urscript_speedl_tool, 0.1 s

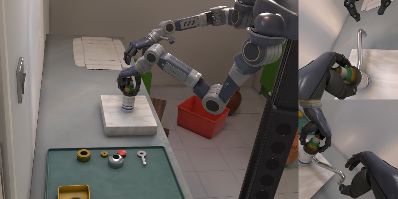R 1 676 1653, -29 94 -18, -80 -34 -49, 46, tips 15 16 124, 24 77 126, 6 78 126, -10 40 67, -22 40 59. L -4 735 1479, 0 100 0, 83 0 -56, 49, tips 15 -16 124, 25 -80 125, 6 -79 125, -10 -43 56, -22 -42 51. Base. Camera 884, 5 46 89, 99 -11 0

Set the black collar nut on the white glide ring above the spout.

speedl(in_tool([0.000, 0.000, 0.000, 0.00, 0.00, 0.00]), a=5) # right
rq_move(133) # right
set_thumb([0.000, 0.000, 0.000]) # right
set_index([0.000, 0.000, 0.000]) # right
set_middle([0.000, 0.000, 0.000]) # right
set_ring([0.000, 0.000, 0.000]) # right
set_little([0.000, 0.000, 0.000]) # right
speedl(in_tool([0.000, 0.000, 0.000, -0.04, -0.03, 2.21]), a=5) # left
rq_move(164) # left
set_thumb([0.000, 0.000, 0.000]) # left
set_index([0.000, 0.000, 0.000]) # left
set_middle([0.000, 0.000, 0.000]) # left
set_ring([0.000, 0.000, 0.000]) # left
set_little([0.000, 0.000, 0.000]) # left
set_base([0.000, 0.000, 0.00])
